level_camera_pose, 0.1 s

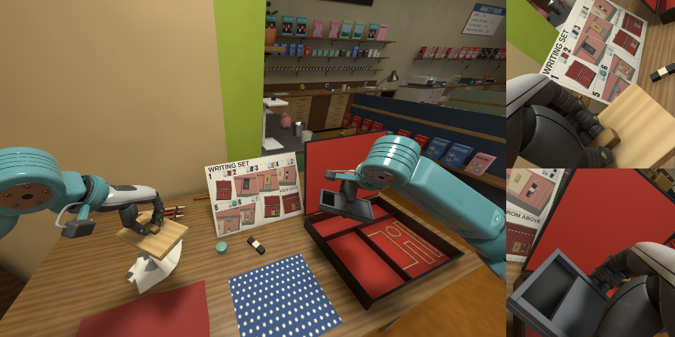R 261 336 359, 0 100 1, 38 -1 92, 69, tips 15 5 124, 22 89 125, 4 89 126. L -243 324 269, -1 100 0, -43 0 -90, 10, tips 16 -33 124, 22 -58 125, 5 -58 125. Base. Head -14 32. Camera 1418, 0 52 85, 100 0 0
R565584340500600501538499592069t500500500i500500500m500500500 L439581317499600500457500410010t500500500i500500500m500500500 B500500500 E500500

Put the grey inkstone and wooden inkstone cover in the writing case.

R565583340500600501538499592054t501525498i499485500m500491499 L439581317499600500457500409000t502479492i499514495m500508496 B503445452
